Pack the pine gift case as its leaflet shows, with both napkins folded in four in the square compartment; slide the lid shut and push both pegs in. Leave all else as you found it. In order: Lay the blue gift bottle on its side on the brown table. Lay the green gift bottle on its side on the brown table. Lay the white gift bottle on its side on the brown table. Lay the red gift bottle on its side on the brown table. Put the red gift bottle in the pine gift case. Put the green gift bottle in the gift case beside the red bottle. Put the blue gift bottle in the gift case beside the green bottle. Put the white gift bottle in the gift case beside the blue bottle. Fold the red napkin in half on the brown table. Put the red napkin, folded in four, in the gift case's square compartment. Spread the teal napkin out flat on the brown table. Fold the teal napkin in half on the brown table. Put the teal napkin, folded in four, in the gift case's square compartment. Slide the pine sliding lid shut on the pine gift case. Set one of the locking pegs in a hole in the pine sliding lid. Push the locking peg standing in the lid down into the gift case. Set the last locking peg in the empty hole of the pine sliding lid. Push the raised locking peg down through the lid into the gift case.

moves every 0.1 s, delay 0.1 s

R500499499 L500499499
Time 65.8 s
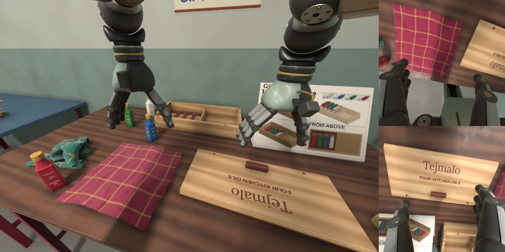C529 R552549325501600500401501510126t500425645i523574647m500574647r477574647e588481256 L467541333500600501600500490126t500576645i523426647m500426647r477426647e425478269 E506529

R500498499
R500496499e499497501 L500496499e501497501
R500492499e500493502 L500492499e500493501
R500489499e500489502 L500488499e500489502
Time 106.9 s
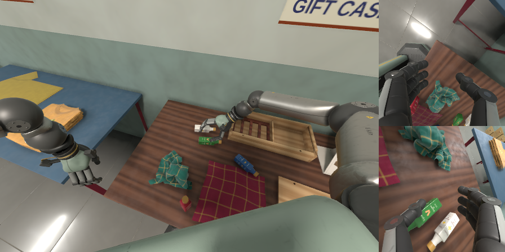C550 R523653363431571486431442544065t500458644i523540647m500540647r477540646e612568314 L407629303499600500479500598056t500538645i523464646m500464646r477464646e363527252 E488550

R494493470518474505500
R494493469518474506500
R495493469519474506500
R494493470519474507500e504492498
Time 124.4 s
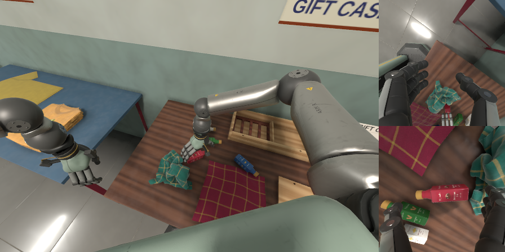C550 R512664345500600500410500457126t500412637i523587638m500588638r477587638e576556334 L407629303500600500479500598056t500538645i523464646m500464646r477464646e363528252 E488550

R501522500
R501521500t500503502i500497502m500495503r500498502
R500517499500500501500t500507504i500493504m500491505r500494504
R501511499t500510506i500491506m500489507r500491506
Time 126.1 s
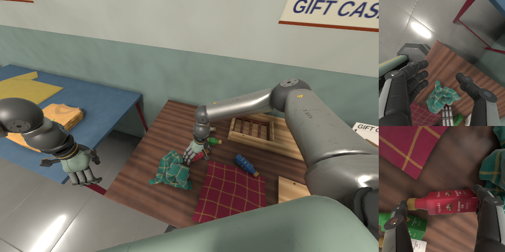C550 R512674345500600500410500457126t500421643i523569648m500577645r477577645e574563333 L407629303500600500479500598056t500538645i523464646m500464646r477464646e363528252 E488550

R501454498e506473501
R505449502500498500500e511470499
R513450508500496500500e518469496
R524462517501493501500
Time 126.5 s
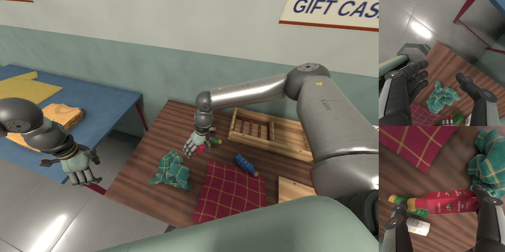C550 R513655346500600500411500455126t500422643i523569648m500577645r477577645e578552333 L407629303500600500479500598056t500538645i523464646m500464646r477464646e363528252 E488550

R535480526501489501500
R542495531501487502500
R543499534501487502500
R544500533502487501500
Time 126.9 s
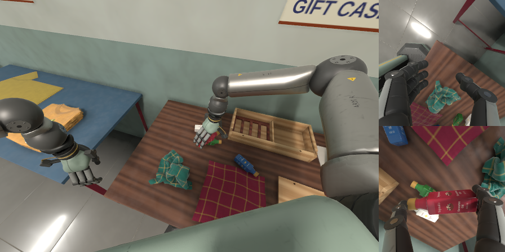C550 R528648358497600501419498441126t500422643i523569648m500577645r477577645e590545329 L407629303500600500479500598056t500538645i523464646m500464646r477464646e363528252 E488550

R543499532502487501500e517496491
R543499532502486502500e514497492
R543499533502486502500e510498494
R543500533502487502500e504498497
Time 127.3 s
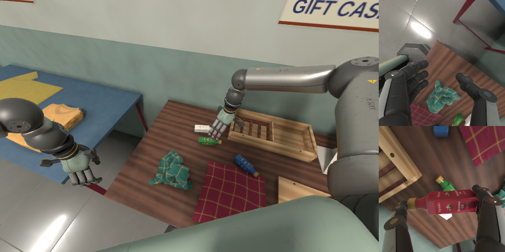C550 R544648371495600502431498428126t500422643i523569648m500577645r477577645e599544324 L407629303499600500479500598056t500538645i523464646m500464646r477464646e363528252 E488550

R543500534502487501500e502500499
R544499533502486501500e497502502
R544499533502486501500e495507504
R543500533502487501500e488511508
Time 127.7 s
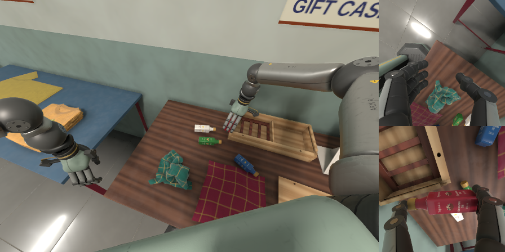C550 R563648386492600502447497416126t500422643i523569648m500577645r477577645e601543323 L407629303499600500479500598056t500538645i523464646m500464646r477464646e363528252 E488550

R543502532502487501500e479512511
R536507527502488501500e476519513
R524516518501492501500
R512521508501496500500
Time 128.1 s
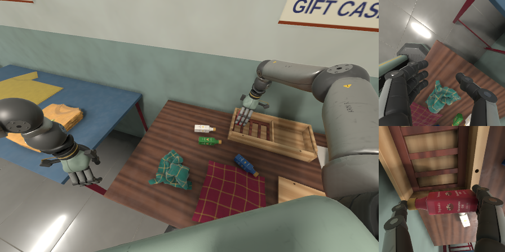C550 R581651401488599502465498406126t500422643i523569648m500577645r477577645e594549327 L407629303499600500479500598056t500538645i523464646m500464646r477464646e363528252 E488550

R505519503
R501513499
hold
hold
